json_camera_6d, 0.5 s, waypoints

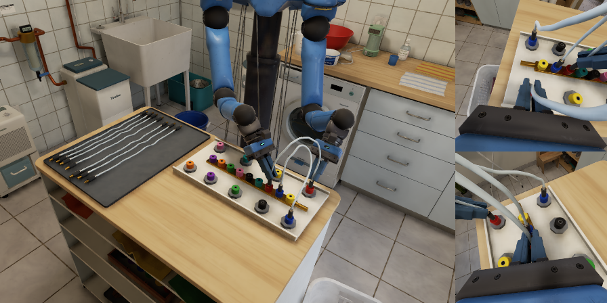R 148 79 1126, 41 91 -1, -77 35 -53, 9. L 294 86 1131, -46 88 -4, -80 -40 45, 10. Base. Camera 820, 5 -80 -60
{"right": {"position": [0.148, 0.079, 1.126], "rotation": [0.478, -0.227, -0.848, -0.774, 0.348, -0.529], "gripper": 0.009}, "left": {"position": [0.294, 0.086, 1.131], "rotation": [-0.385, -0.243, -0.890, -0.797, -0.398, 0.454], "gripper": 0.010}, "base": [0.000, 0.000, 0.000]}

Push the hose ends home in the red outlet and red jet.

{"right": {"position": [0.147, 0.113, 1.146], "rotation": [0.493, -0.159, -0.855, -0.773, 0.371, -0.515], "gripper": 0.009}, "left": {"position": [0.294, 0.098, 1.151], "rotation": [-0.380, -0.211, -0.901, -0.796, -0.422, 0.435], "gripper": 0.008}, "base": [0.000, 0.000, 0.000]}
